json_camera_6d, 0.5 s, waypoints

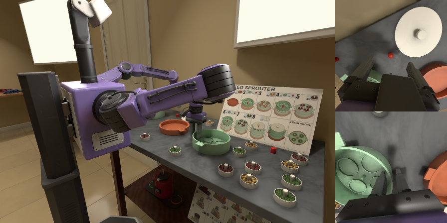R 146 120 845, 4 96 28, -74 -16 65, 28. L 73 -55 1237, 17 94 31, 23 27 -94, 94. Base. Camera 396, -4 -96 -28
{"right": {"position": [0.146, 0.120, 0.845], "rotation": [-0.670, 0.230, -0.706, -0.742, -0.158, 0.652], "gripper": 0.028}, "left": {"position": [0.073, -0.055, 1.237], "rotation": [0.959, -0.229, 0.166, 0.225, 0.265, -0.937], "gripper": 0.094}, "base": [0.000, 0.000, 0.000]}

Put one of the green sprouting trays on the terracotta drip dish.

{"right": {"position": [0.146, 0.122, 0.846], "rotation": [-0.677, 0.235, -0.698, -0.735, -0.162, 0.658], "gripper": 0.000}, "left": {"position": [0.073, -0.042, 1.241], "rotation": [0.959, -0.229, 0.166, 0.225, 0.265, -0.938], "gripper": 0.054}, "base": [0.000, 0.000, 0.000]}
